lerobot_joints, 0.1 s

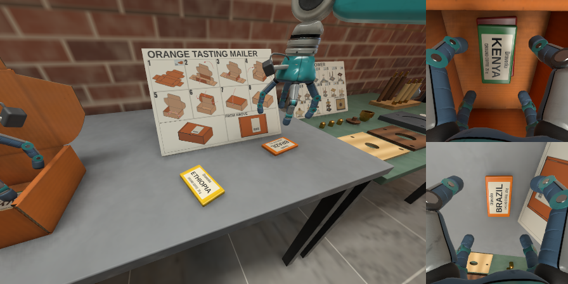R joints 70 40 -58 83 77 -96 70, 522 -185 906, -1 0 -100, 96 -28 0, 101, tips 0 -57 123, 57 0 123, 0 57 123, -57 0 123. L joints 49 88 -65 129 80 -71 119, 330 372 853, 0 -1 -100, -42 -91 0, 94, tips 0 55 123, 52 0 124, 0 -52 123, -53 0 123. Torso joints 430. Base. Head 0 33. Camera 166 0 1042, 84 0 -54, 0 -100 0
{"right_j1.pos": 70.2, "right_j2.pos": 40.2, "right_j3.pos": -58.0, "right_j4.pos": 83.3, "right_j5.pos": 77.3, "right_j6.pos": -95.9, "right_j7.pos": 70.0, "right_grip.pos": 80, "right_thumb_x.pos": 0.0, "right_thumb_y.pos": -57.1, "right_thumb_z.pos": 123.0, "right_index_x.pos": 56.9, "right_index_y.pos": 0.0, "right_index_z.pos": 123.1, "right_middle_x.pos": 0.0, "right_middle_y.pos": 56.9, "right_middle_z.pos": 123.0, "right_ring_x.pos": -57.3, "right_ring_y.pos": 0.0, "right_ring_z.pos": 123.1, "left_j1.pos": 48.6, "left_j2.pos": 88.0, "left_j3.pos": -65.1, "left_j4.pos": 128.6, "left_j5.pos": 79.7, "left_j6.pos": -71.1, "left_j7.pos": 119.2, "left_grip.pos": 74, "left_thumb_x.pos": 0.0, "left_thumb_y.pos": 54.9, "left_thumb_z.pos": 123.3, "left_index_x.pos": 51.8, "left_index_y.pos": 0.0, "left_index_z.pos": 123.9, "left_middle_x.pos": 0.0, "left_middle_y.pos": -52.2, "left_middle_z.pos": 123.5, "left_ring_x.pos": -52.6, "left_ring_y.pos": 0.0, "left_ring_z.pos": 123.3, "t1.pos": 429.6, "forward.pos": 0.0, "left.pos": 0.0, "turn_left.pos": 0.0, "pan.pos": 0.1, "tilt.pos": 32.9}

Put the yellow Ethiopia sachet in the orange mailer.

{"right_j1.pos": 70.2, "right_j2.pos": 39.9, "right_j3.pos": -58.3, "right_j4.pos": 82.6, "right_j5.pos": 76.8, "right_j6.pos": -95.3, "right_j7.pos": 68.6, "right_grip.pos": 80, "right_thumb_x.pos": 0.0, "right_thumb_y.pos": -57.3, "right_thumb_z.pos": 122.9, "right_index_x.pos": 56.9, "right_index_y.pos": 0.0, "right_index_z.pos": 123.1, "right_middle_x.pos": 0.0, "right_middle_y.pos": 57.3, "right_middle_z.pos": 123.2, "right_ring_x.pos": -56.9, "right_ring_y.pos": 0.0, "right_ring_z.pos": 123.1, "left_j1.pos": 53.9, "left_j2.pos": 91.0, "left_j3.pos": -62.8, "left_j4.pos": 132.3, "left_j5.pos": 86.2, "left_j6.pos": -75.1, "left_j7.pos": 119.0, "left_grip.pos": 80, "left_thumb_x.pos": 0.0, "left_thumb_y.pos": 57.7, "left_thumb_z.pos": 123.2, "left_index_x.pos": 57.6, "left_index_y.pos": 0.0, "left_index_z.pos": 122.9, "left_middle_x.pos": 0.0, "left_middle_y.pos": -57.2, "left_middle_z.pos": 123.5, "left_ring_x.pos": -57.6, "left_ring_y.pos": 0.0, "left_ring_z.pos": 123.3, "t1.pos": 431.5, "forward.pos": 0.0, "left.pos": 0.0, "turn_left.pos": 0.0, "pan.pos": -0.1, "tilt.pos": 32.9}
